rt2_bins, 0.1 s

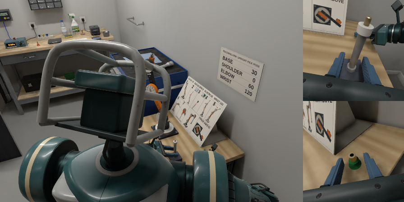R 597 -285 24, 89 -13 -43, -14 -99 1, 46. L 545 -92 57, 35 -87 -34, -93 -38 0, 40. Base. Camera -293 -158 904, 83 18 -52, 18 -98 -5

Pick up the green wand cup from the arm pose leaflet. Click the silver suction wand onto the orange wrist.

0 130 127 127 128 128 128 149 129 126 128 128 128 128 163 128 128 128
